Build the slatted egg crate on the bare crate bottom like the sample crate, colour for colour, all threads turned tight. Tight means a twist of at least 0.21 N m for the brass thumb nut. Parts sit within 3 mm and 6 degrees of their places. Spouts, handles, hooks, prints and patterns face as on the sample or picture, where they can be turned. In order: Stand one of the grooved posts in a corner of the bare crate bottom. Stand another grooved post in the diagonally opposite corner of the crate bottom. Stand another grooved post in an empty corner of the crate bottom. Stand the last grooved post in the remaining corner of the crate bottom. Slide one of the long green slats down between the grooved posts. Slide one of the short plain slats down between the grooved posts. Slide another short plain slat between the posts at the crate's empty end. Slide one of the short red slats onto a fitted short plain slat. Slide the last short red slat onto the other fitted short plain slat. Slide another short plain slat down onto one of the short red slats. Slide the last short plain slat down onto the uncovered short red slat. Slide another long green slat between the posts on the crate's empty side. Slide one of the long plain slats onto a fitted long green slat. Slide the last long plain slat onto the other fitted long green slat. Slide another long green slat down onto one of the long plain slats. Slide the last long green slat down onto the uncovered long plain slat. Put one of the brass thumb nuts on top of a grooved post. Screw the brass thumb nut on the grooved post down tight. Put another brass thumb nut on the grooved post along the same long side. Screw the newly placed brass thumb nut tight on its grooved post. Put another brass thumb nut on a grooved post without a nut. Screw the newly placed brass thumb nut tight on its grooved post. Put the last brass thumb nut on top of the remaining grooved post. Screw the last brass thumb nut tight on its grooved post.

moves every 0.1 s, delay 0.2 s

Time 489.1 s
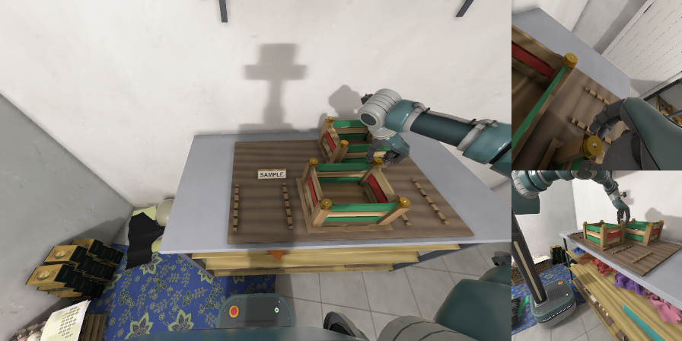C550 R605603348502600499600498493038t515520624i524573625m506573626r490541563l479539558e610541278

R499494501
R498486501r500500502l500500501
R488481501500499500500
R475480501500497500500r500499501
R459485501500494500500r500499501e497491502
R449491501499493500500
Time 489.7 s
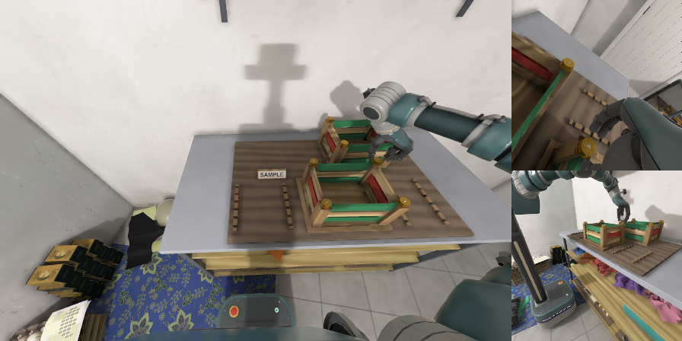C550 R602597348501600500600499494038t515520624i524573625m506573626r490541565l479539560e610539278

R444496501499492500500
R443499501500492500500e490493512
R444501500500492500500e486485513
R444502500499492500500e483482514
R448505500499493501500e482484513
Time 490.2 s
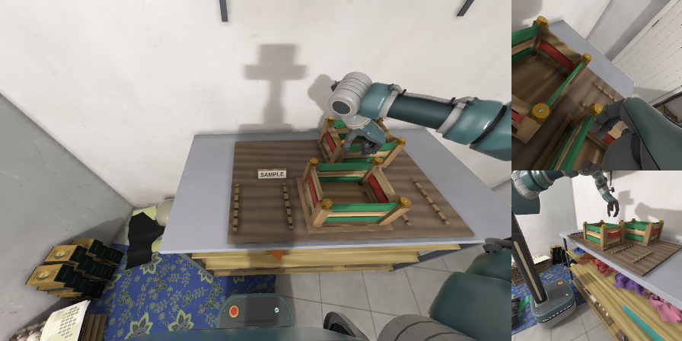C550 R574592348502600500600498508038t515520624i524573625m506573626r490540566l479539560e600532289

R454507500500494501500e486491510
R466509500500495501500e493499506
R478511501
R489509501500498500500
R496504501500499500500
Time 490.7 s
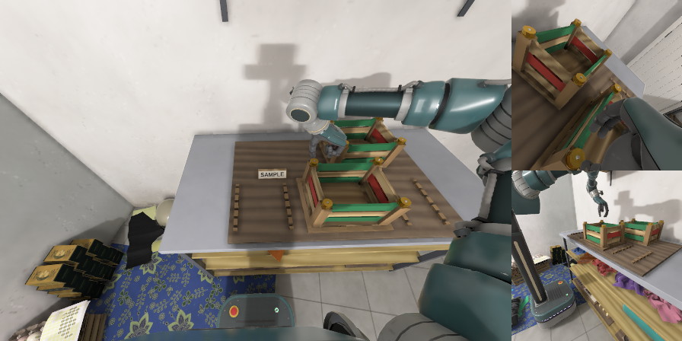C550 R552595347501600500598499519038t515520624i524573625m506573626r490540566l479539560e589528299

hold
hold
hold
hold
R499501502
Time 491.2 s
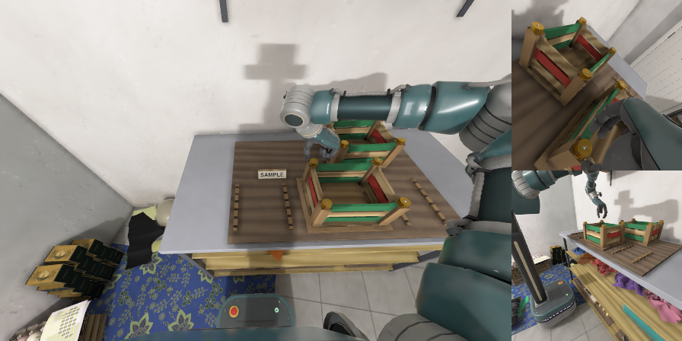C550 R550597347501600500598499520038t515520624i524573625m506573626r490540566l479539560e588529300

R499501503
hold
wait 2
R501495501500496500500t500495500i500506500m500505499
R504487499500490500500t500489500i500511500m500511499
R511481496500483500500t500484500i500516500m500516500
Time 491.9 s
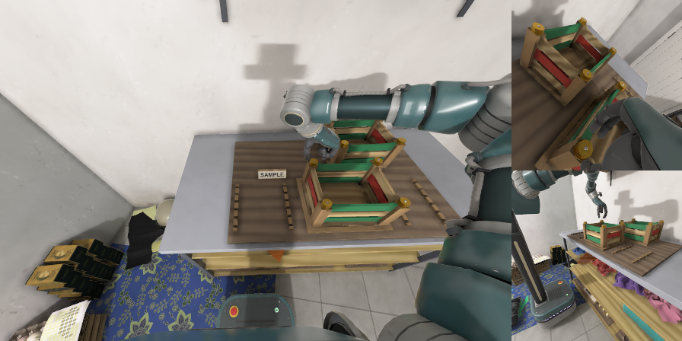C550 R550596347501600500598499521038t515520624i524573625m506573626r490540566l479539560e589528299

R519479493500477500500t500482500i500517500m500518500
R528479489500471500500t500482500i500518500m500518500e549500444
R534481487500466500500t501483499i500516499m500517500
R536485486499463500500t501488498
R536488486499463499500m500506500
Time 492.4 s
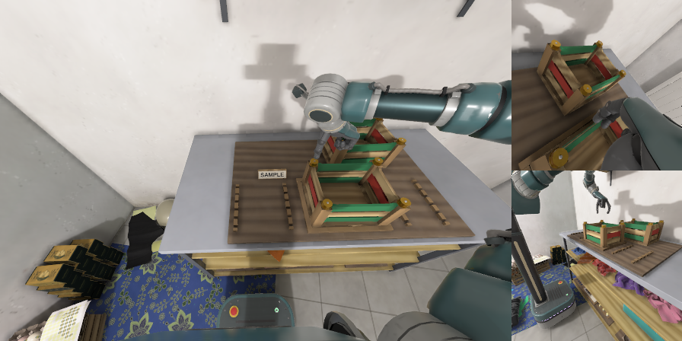C550 R560585343501600500581499558086t514497624i524598625m506598625r490540566l479539560e607527279

R535490486500463499500i500502500
R534492487500463500500t500499500
R534493487500463500500
R535494486500463500500
R536495486500463500500
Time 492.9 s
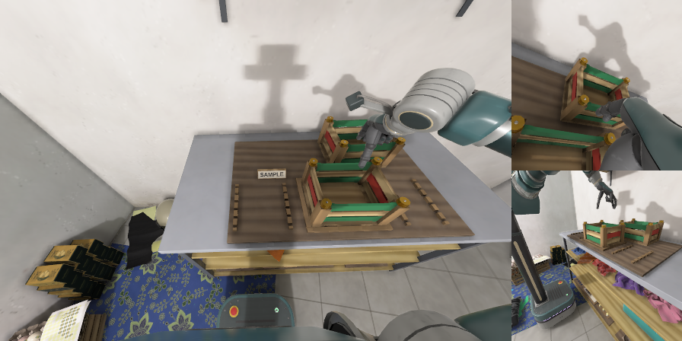C550 R580579335501600499526501597096t515487623i524606624m507606625r490540566l479539560e622545246

R536496487500463500500e500530464
R536497487500462499500e499523477
R537497486500462499500
R538498485500462500500
R539499484500463500500
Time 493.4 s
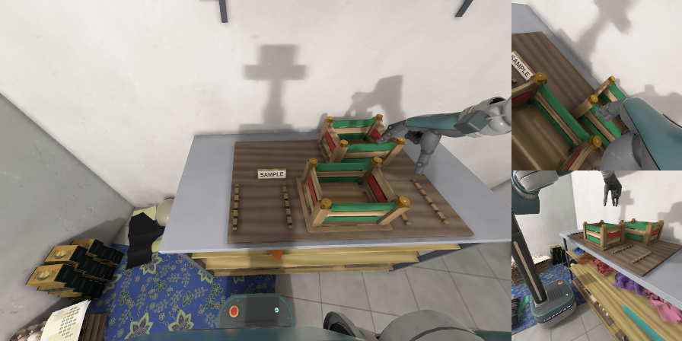C550 R600576327501600499458502591096t515488623i524606624m507606625r490540566l479539560e623556233

R537501485500467499500
R532503487500471499500
R524506491499478499500
R515507495499485499500
R507505498499492499500
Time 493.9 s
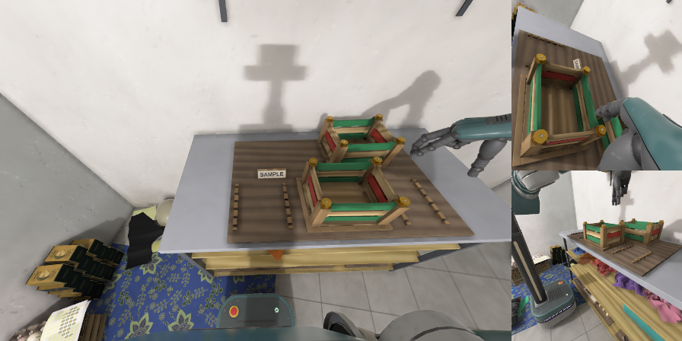C550 R620576318501600499414501551096t515488623i524606624m507606625r490540566l479539560e623552237

R501503500
hold
hold
hold
hold
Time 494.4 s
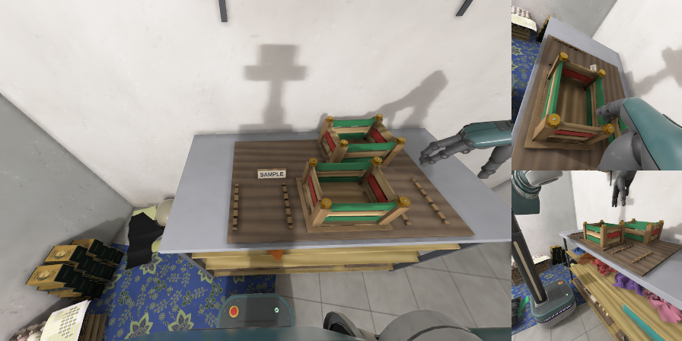C550 R623577317501600498409502542096t515488623i524606624m507606625r490540566l479539560e623551238

hold
hold
hold
hold
hold
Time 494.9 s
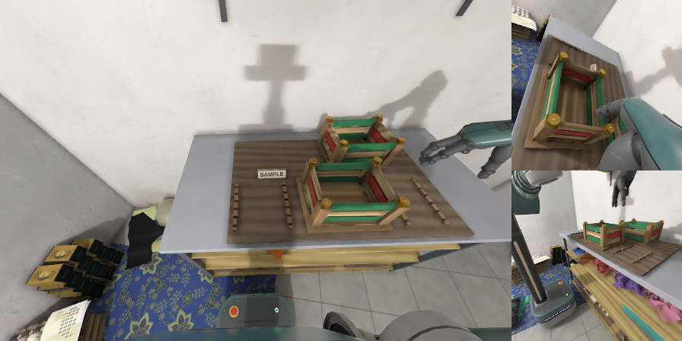C550 R623577317502600498410502543096t515488623i524606624m507606625r490540566l479539560e623551238

hold
hold
hold
hold
hold
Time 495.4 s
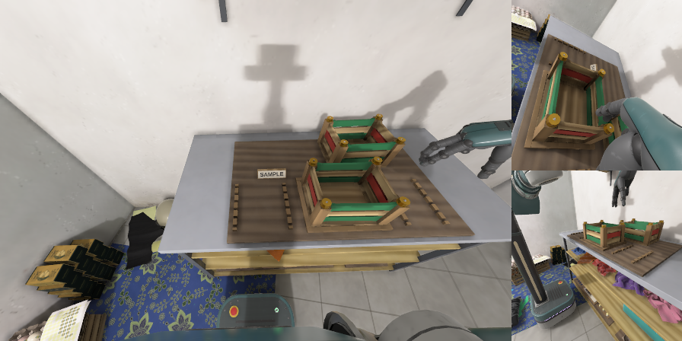C550 R623577317502600498410502543096t515488623i524606624m507606625r490540566l479539560e623551238

done
